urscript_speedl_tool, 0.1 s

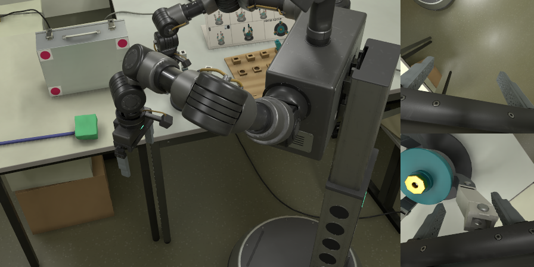R -157 1377 1622, 0 100 0, -34 0 -94, 80. L -187 1011 921, 0 100 0, -42 0 -91, 110. Base. Camera 1494, -2 71 70, 100 3 0

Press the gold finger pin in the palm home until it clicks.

speedl(in_tool([0.028, 0.017, 0.000, 0.01, -0.01, -1.94]), a=5) # right
rq_move(69) # right
speedl(in_tool([0.000, 0.000, 0.000, 0.00, 0.00, 0.00]), a=5) # left
rq_move(0) # left
set_base([0.000, 0.000, 0.00])
